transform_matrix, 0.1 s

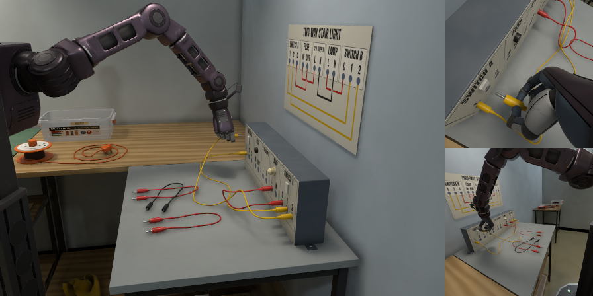R 407 -567 933, 55 -10 -83, -81 -29 -51, 2, tips 15 28 90, 16 48 91, 6 38 52, -8 36 47, -18 35 42. Base. Camera -782 -731 1309, 93 15 -32, 16 -99 0
matrix: 0.187 -0.812 0.552 0.407 -0.951 -0.291 -0.105 -0.567 0.246 -0.506 -0.827 0.933; gripper: 0.002; thumb: 0.015 0.028 0.090; index: 0.016 0.048 0.091; middle: 0.006 0.038 0.052; ring: -0.008 0.036 0.047; little: -0.018 0.035 0.042
base: 0.000 0.000 0.000

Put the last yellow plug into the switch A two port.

matrix: 0.109 -0.837 0.536 0.408 -0.960 -0.228 -0.160 -0.574 0.257 -0.497 -0.829 0.933; gripper: 0.000; thumb: 0.017 0.044 0.081; index: 0.018 0.033 0.082; ring: -0.008 0.035 0.048
